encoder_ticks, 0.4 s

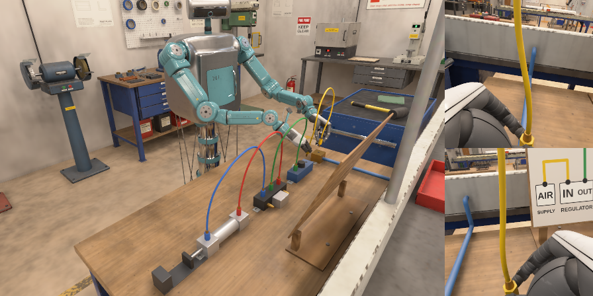R joints 39 -3 -34 62 3 -44 78, 624 15 112, 24 63 -74, 90 -43 -7, 3, tips 14 35 124, 16 60 125, 6 45 63. L joints 34 21 -32 74 28 -39 68, 623 153 112, 27 -66 -70, -89 -45 7, 3, tips 15 -34 125, 16 -60 125, 6 -45 63. Torso joints 415. Base. Camera 1092 -1031 653, -62 65 -44, 73 68 -2
2489,2018,1660,2752,2085,1547,2940,3,14,35,124,16,60,125,6,45,63,2431,2288,1685,2891,2368,1603,2822,3,15,-34,125,16,-60,125,6,-45,63,415,0,0,2048

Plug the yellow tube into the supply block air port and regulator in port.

2488,2019,1660,2753,2085,1546,2939,0,16,44,121,17,52,123,6,45,62,2431,2287,1686,2891,2366,1604,2822,0,16,-46,121,18,-50,122,6,-45,63,415,0,0,2048
